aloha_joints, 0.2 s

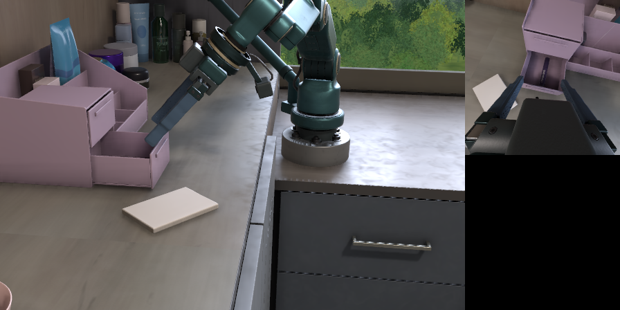R joints -35 50 47 -42 74 80, 457 99 81, 52 -42 -74, -61 -80 2, 80. Camera 889 829 369, -58 -73 -37, -79 62 1
[-0.606, 0.879, 0.816, -0.730, 1.286, 1.404, 1.00]

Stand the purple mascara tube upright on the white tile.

[-0.478, 0.883, 0.660, -0.504, 1.309, 1.076, 1.00]
